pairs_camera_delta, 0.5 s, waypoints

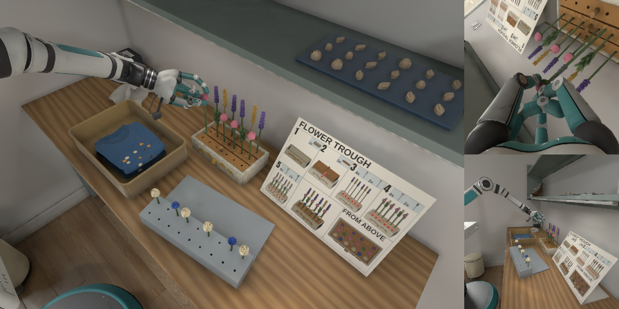R -93 -176 870, 90 28 34, 1 -78 62, 26, tips 0 -14 148, -11 3 116, 14 20 147, -14 20 146, 21 7 90. Base. Camera 847, 2 -65 -76

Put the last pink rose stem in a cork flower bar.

position x=+8 y=-47 z=+73 rotation rx=-1.0 ry=-0.8 rz=-4.4 grip=-14 thumb thumb_x=+0 thumb_y=+5 thumb_z=-3 index index_x=-2 index_y=+1 index_z=-3 middle middle_x=-1 middle_y=-3 middle_z=-2 ring ring_x=+2 ring_y=-4 ring_z=-2 little little_x=-1 little_y=+0 little_z=+3 | base forward=+0 left=+0 turn_left=+0.0
